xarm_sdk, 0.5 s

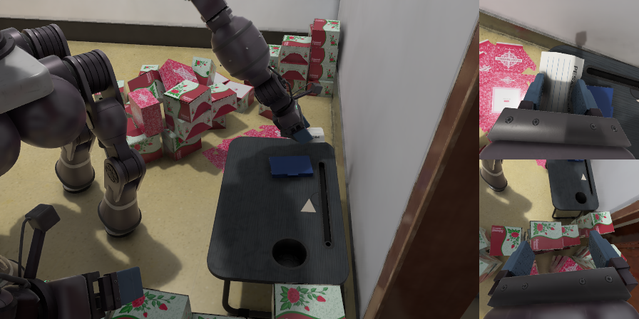R 625 -69 483, -20 72 -66, 72 56 40, 94. L 444 639 267, 42 42 -81, 70 -71 0, 50. Camera 959 -142 950, -54 54 -65, 71 70 -1
right.set_servo_cartesian([625.5, -69.2, 482.8, 148.6, -39.1, 149.2])
right.set_gripper_position(850)
left.set_servo_cartesian([444.3, 639.1, 267.4, -180.0, -36.2, 44.6])
left.set_gripper_position(449)

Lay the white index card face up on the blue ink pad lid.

right.set_servo_cartesian([625.4, -69.4, 482.9, 148.6, -39.1, 149.2])
left.set_servo_cartesian([450.3, 624.8, 274.9, -179.9, -36.2, 45.2])
left.set_gripper_position(447)
